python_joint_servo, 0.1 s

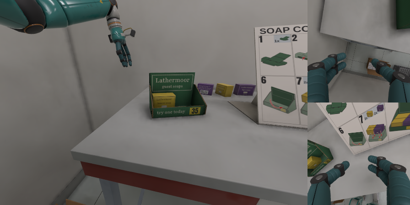R joints 87 83 -58 136 -114 61 -7, 480 -148 133, 55 33 -77, 11 -94 -33, 42, tips 0 -30 146, 12 29 147, -12 29 147. L joints 79 73 -27 63 -96 106 -142, 576 454 160, 11 -19 -98, -86 -51 0, 57, tips 0 38 146, 12 -36 147, -12 -37 146. Torso joints 431. Base. Head 32 21. Camera 182 49 156, 80 49 -35, 52 -85 0
right.servo_j([1.517, 1.442, -1.013, 2.381, -1.990, 1.072, -0.122])
right.gripper.move(0.042)
right.move_thumb(0.000, -0.030, 0.146)
right.move_index(0.012, 0.029, 0.147)
right.move_middle(-0.012, 0.029, 0.147)
left.servo_j([1.388, 1.267, -0.471, 1.095, -1.674, 1.848, -2.484])
left.gripper.move(0.057)
left.move_thumb(0.000, 0.038, 0.146)
left.move_index(0.012, -0.036, 0.147)
left.move_middle(-0.012, -0.037, 0.146)
torso.move(0.431)
base.move(0.000, 0.000, 0.000)
head.move(0.551, 0.359)

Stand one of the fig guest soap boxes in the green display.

right.servo_j([1.517, 1.441, -1.013, 2.379, -1.989, 1.072, -0.123])
right.move_middle(-0.012, 0.029, 0.146)
left.servo_j([1.388, 1.266, -0.472, 1.094, -1.675, 1.847, -2.485])
left.gripper.move(0.058)
left.move_index(0.012, -0.037, 0.147)
left.move_middle(-0.012, -0.037, 0.147)
base.move(0.010, 0.007, -0.107)
